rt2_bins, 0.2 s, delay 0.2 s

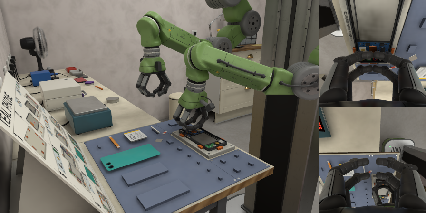R 400 -207 109, 0 0 -100, -100 -3 0, 12, tips 19 -14 131, 18 14 131, -18 14 130, -18 -14 130. L 345 -56 22, 0 -21 -98, 100 1 0, 0, tips 18 7 131, 18 -6 131, -18 -6 132, -18 7 132. Base. Camera 788 562 359, -45 -84 -32, -88 48 -4

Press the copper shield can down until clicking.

0 128 128 128 128 128 128 229 128 128 128 128 128 128 128 128 128 128 128 128 128 128 125 128 128 128 255 128 127 127 128 130 127 128 130 127 128 126 127 128 128 128
